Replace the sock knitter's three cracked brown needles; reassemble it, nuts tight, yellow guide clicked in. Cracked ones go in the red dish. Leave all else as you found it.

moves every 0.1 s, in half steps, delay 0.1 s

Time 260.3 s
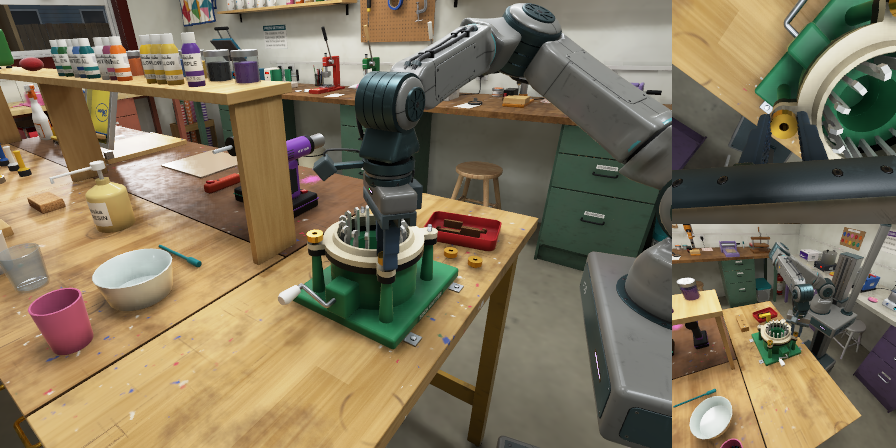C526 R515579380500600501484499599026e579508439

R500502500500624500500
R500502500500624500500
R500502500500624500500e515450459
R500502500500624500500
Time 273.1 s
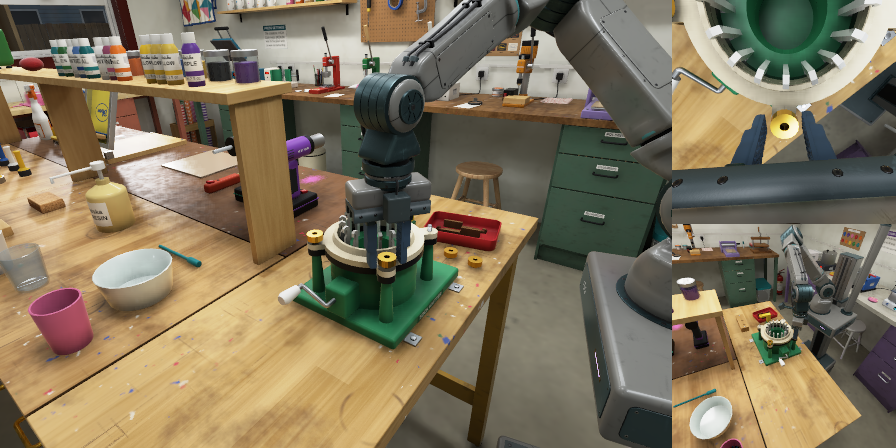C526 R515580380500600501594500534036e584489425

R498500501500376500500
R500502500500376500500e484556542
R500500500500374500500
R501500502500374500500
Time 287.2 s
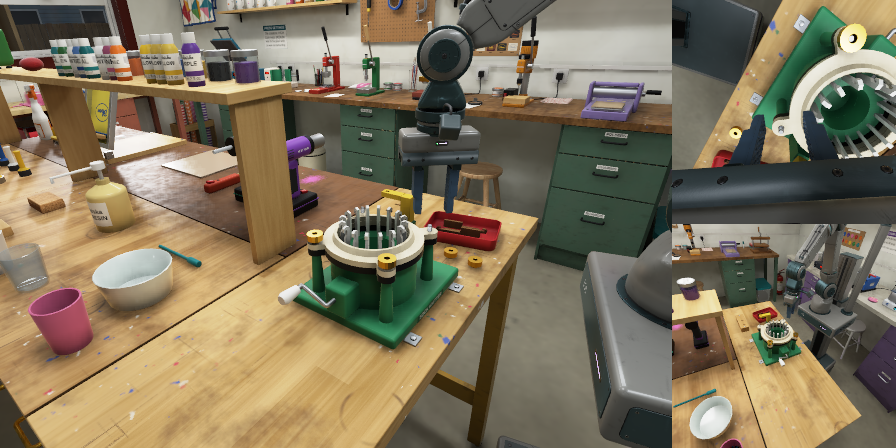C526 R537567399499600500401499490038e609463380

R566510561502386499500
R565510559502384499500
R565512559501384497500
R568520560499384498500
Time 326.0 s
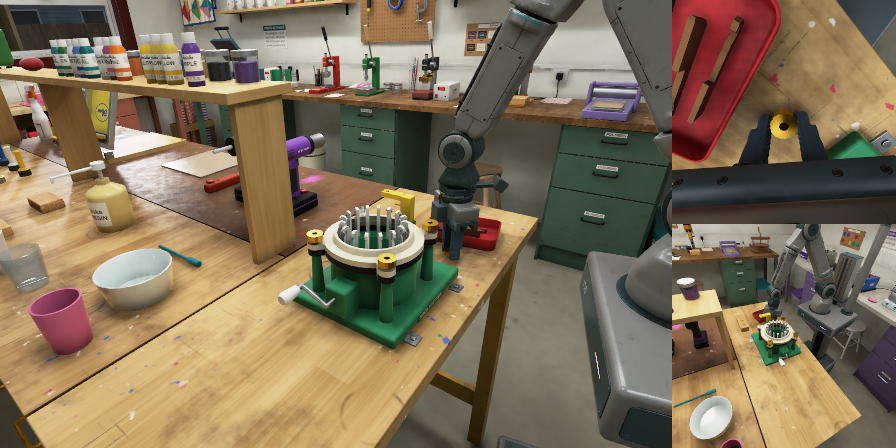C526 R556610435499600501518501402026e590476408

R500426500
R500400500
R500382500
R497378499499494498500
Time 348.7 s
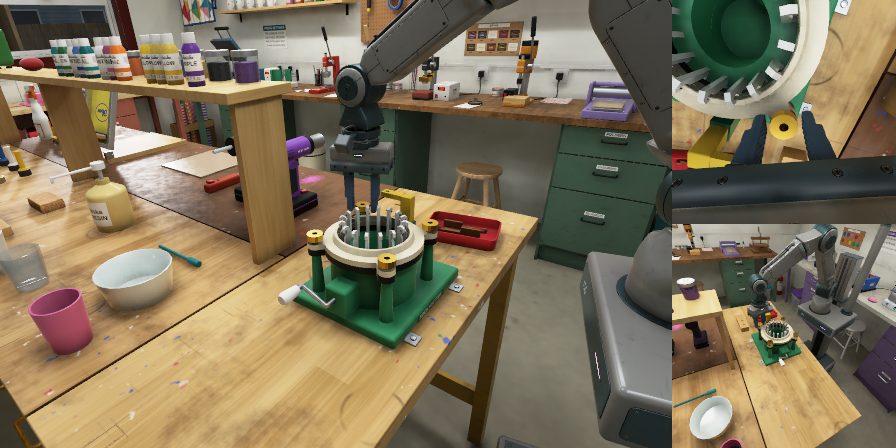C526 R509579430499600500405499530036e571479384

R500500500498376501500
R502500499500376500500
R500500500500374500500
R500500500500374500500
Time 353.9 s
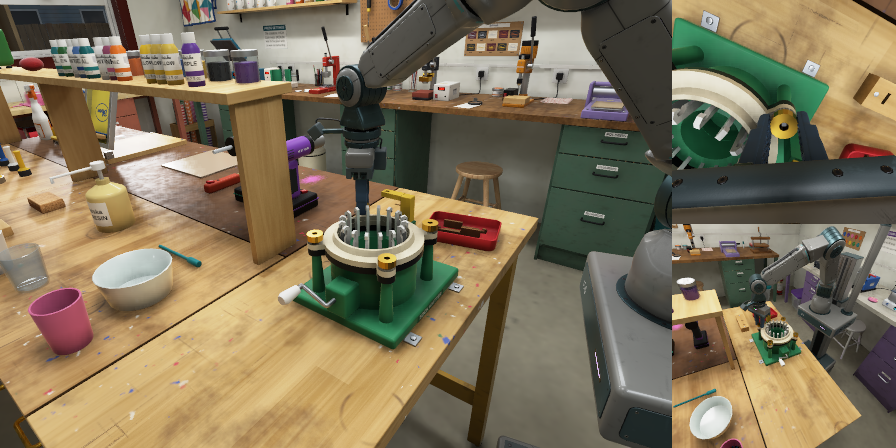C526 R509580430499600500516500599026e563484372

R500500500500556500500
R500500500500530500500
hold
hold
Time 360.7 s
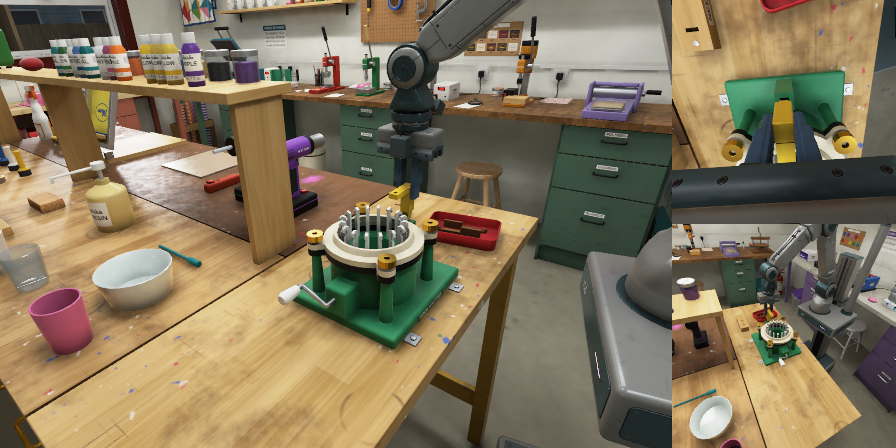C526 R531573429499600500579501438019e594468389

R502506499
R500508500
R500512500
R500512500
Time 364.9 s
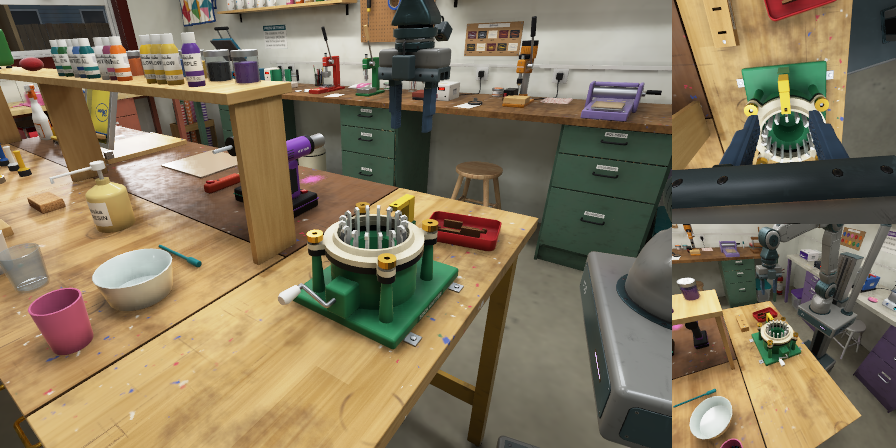C526 R531540429499600500579501438051e605464384

hold
hold
hold
hold
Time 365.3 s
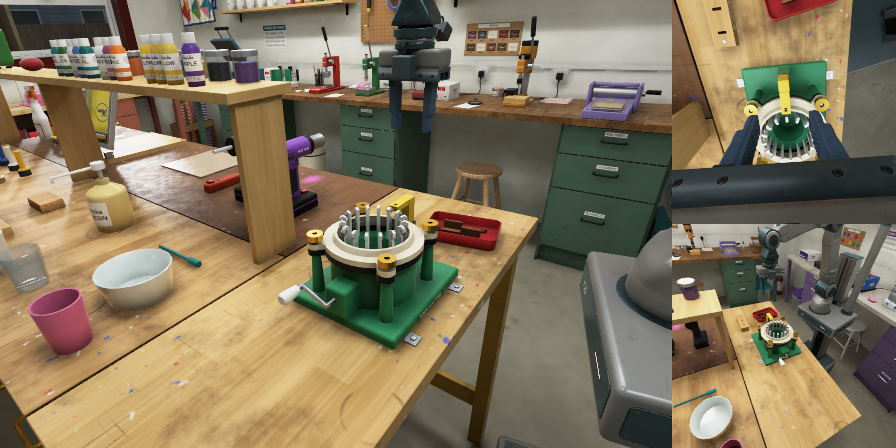C526 R531541429499600500579501438051e605464384

hold
hold
hold
hold
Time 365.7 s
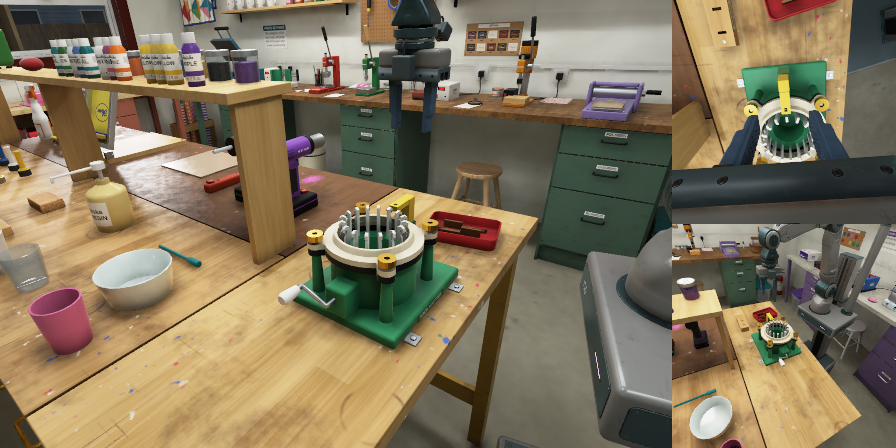C526 R531541429499600500579501438051e605464384

done
